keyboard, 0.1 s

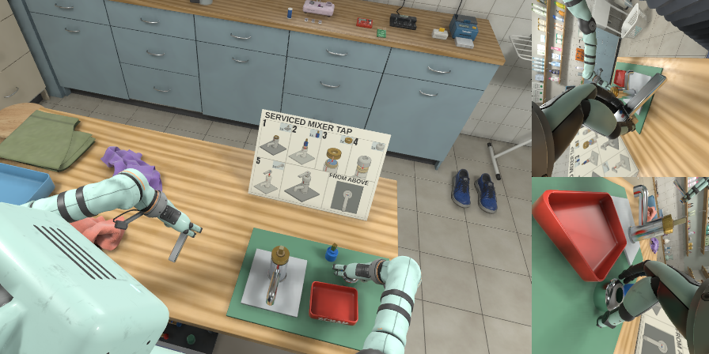R 306 966 513, 9 91 41, -97 0 22, 73, tips 13 -4 104, 18 82 106, 4 83 105. L -152 790 533, 19 91 37, -89 0 46, 19, tips 14 -22 105, 17 -54 106, 3 -54 105. Base. Camera 1001, 4 74 68, 100 -6 0

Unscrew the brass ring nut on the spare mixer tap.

R> a6 r14 e3 x8 thumb 0 3 0 index 0 -4 0 middle 0 -3 0 L> x15
